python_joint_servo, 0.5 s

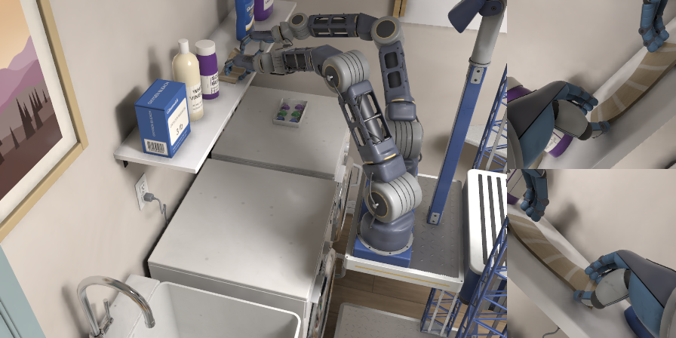R joints 78 52 69 81 13 24 -60, 787 -426 496, 50 20 -85, 85 11 52, 31, tips 12 17 105, 18 61 105, 4 62 105, -11 62 102. L joints -39 34 4 81 87 -31 -68, 787 -275 496, 51 -18 -84, -85 4 -52, 31, tips 13 -17 104, 18 -61 105, 3 -62 105, -11 -61 102. Torso joints 733. Camera 259 1223 1377, 23 -73 -64, -96 -29 -1
right.servo_j([1.364, 0.906, 1.206, 1.420, 0.224, 0.414, -1.055])
right.gripper.move(0.031)
right.move_thumb(0.012, 0.017, 0.105)
right.move_index(0.018, 0.061, 0.105)
right.move_middle(0.004, 0.062, 0.105)
right.move_ring(-0.011, 0.062, 0.102)
left.servo_j([-0.687, 0.599, 0.068, 1.407, 1.527, -0.540, -1.193])
left.gripper.move(0.031)
left.move_thumb(0.013, -0.017, 0.104)
left.move_index(0.018, -0.061, 0.105)
left.move_middle(0.003, -0.062, 0.105)
left.move_ring(-0.011, -0.061, 0.102)
torso.move(0.733)

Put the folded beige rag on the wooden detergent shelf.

right.servo_j([1.413, 0.810, 1.186, 1.447, 0.236, 0.496, -0.988])
right.gripper.move(0.032)
left.servo_j([-0.665, 0.532, 0.137, 1.425, 1.721, -0.576, -1.383])
left.gripper.move(0.032)
left.move_index(0.017, -0.061, 0.105)
left.move_ring(-0.011, -0.062, 0.102)
